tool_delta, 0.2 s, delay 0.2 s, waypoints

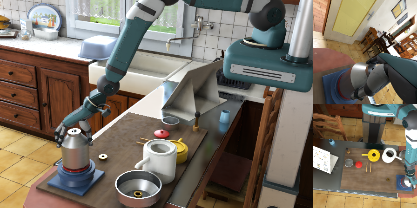R -247 585 993, 0 100 0, -99 0 -16, 89, tips 15 -2 125, 21 103 125, 4 100 126. Camera 750, 2 39 92, 100 -6 0

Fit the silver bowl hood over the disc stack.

R500499507500501501485t500513501i500493502m500494500
